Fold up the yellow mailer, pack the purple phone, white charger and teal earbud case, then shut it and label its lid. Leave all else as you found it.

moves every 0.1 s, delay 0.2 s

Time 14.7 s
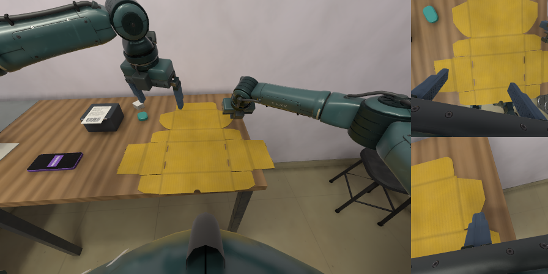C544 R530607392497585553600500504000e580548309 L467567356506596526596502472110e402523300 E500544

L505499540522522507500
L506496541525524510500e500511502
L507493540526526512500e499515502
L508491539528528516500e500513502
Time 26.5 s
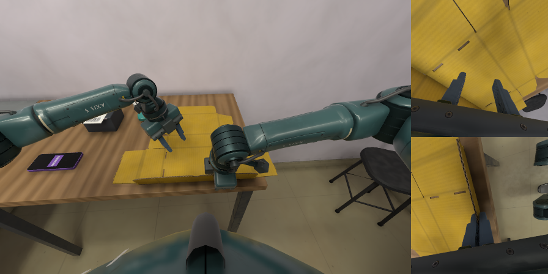C544 R511608320500597525504525403003e584543308 L472603348530595503572476565050e400553300 E500544

R499503511470501499500 L459503529504521488500
R499504510472501499500 L464510529503518487500
R500505509474500499500 L469513528502517486500
R500506509474500499500 L479512519501512490500
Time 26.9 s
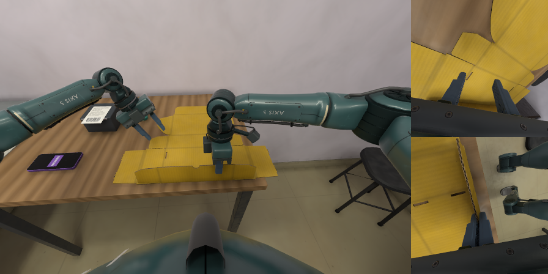C544 R511608325501598481504481402003e580545309 L453602360545589498582459539050e394554295 E500544

R500507509474501499500
R500507508476501499500 L498501501
R499507506479500499500
R499507505481500498500
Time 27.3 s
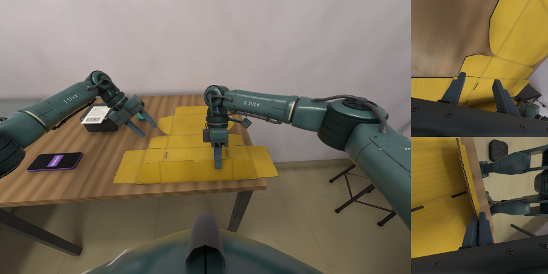C544 R511609329502584445503445416003e568551311 L446605366555583492581449527050e400557298 E500544

R500504502489500499500e470505500 L500500500500500500500
R500501498503500500500e506492503
R501498495514500500500
R501498494518500500500
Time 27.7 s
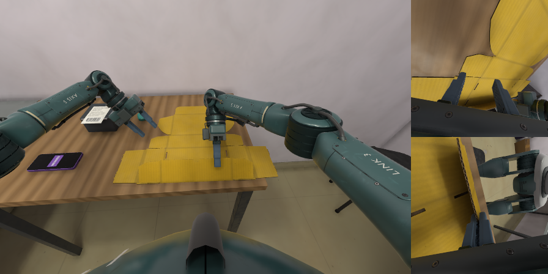C544 R510611330502570429503429430003e552556311 L446605367555583492581449527050e400557298 E500544

R501498492522500501500
R501498491524500501500
R501499492517500501500
hold
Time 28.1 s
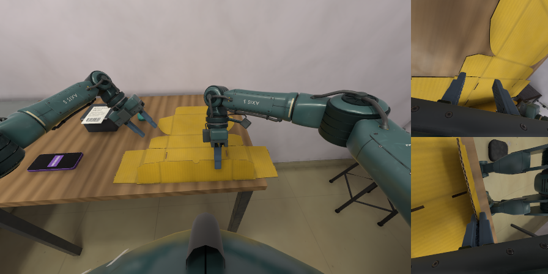C544 R510609328502588453503453412003e567549312 L446605367555583492581449527050e400557298 E500544

hold
hold
R502499500500500503500 L498500500
R503497501500500507500 L496503500
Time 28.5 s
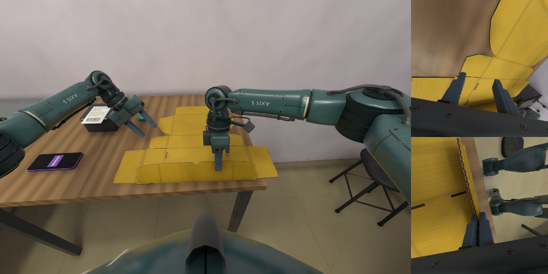C544 R510608327501593463504463407003e573545311 L446605367555583492581449527050e400557298 E500544

R504495501499500509500 L499511500
R504495501499499508500 L505520500
R502497501500500506500 L514521501
R500499501500500503500 L520514501
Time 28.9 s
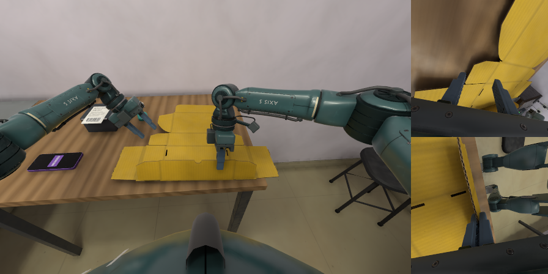C544 R512607327494593463507463407003e577545310 L446608367555583492581449527050e400558298 E500544

R499502501500500499500 L517505501499501500500
R498505500500500496500 L511497501498503501492
R497505500500500495500 L509489500499504505500
R496504500500499496500 L512484498499506511483
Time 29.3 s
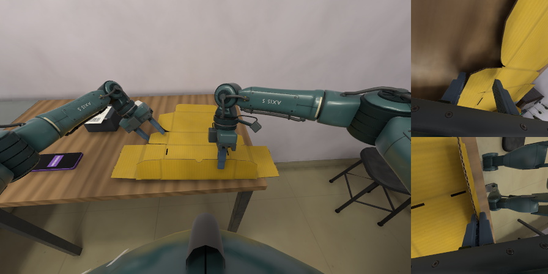C544 R512607327494593463507463407003e579546309 L452613367554583491582449527050e404561299 E500544

R497503500500499496500 L514485497499508516500
R498503500500499497500 L515490497500509520480
L513495498500509521500
L510498498499509520487
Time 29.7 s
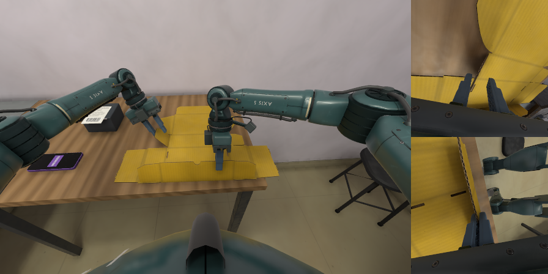C544 R511608327500593463504463407003e574545311 L457608366537591485592466519025e409556304 E500544

L507500499498508518500
R499502499502499499500 L506501499498507516495
R500502495511499499500 L503501500499504510500
R500502492520499500500
